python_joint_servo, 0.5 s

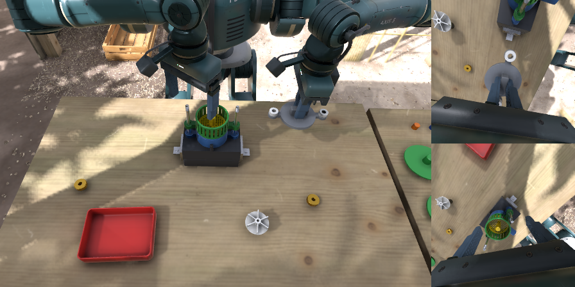R joints 114 20 -86 95 -67 100 -66, 407 -36 212, 1 0 -100, -60 -80 0, 93. L joints 120 49 -98 111 113 -97 -29, 396 200 181, -1 0 -100, -100 0 1, 13. Torso joints 266. Base. Camera 822 7 640, -58 1 -81, -1 100 2
right.servo_j([1.981, 0.355, -1.503, 1.654, -1.174, 1.741, -1.152])
right.gripper.move(0.093)
left.servo_j([2.088, 0.863, -1.713, 1.936, 1.979, -1.694, -0.501])
left.gripper.move(0.013)
torso.move(0.266)
base.move(0.000, 0.000, 0.000)

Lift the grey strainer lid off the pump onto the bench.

right.servo_j([1.978, 0.252, -1.549, 1.659, -1.176, 1.650, -0.926])
left.servo_j([1.982, 0.961, -1.784, 2.027, 1.839, -1.590, -0.532])
left.gripper.move(0.008)
torso.move(0.267)
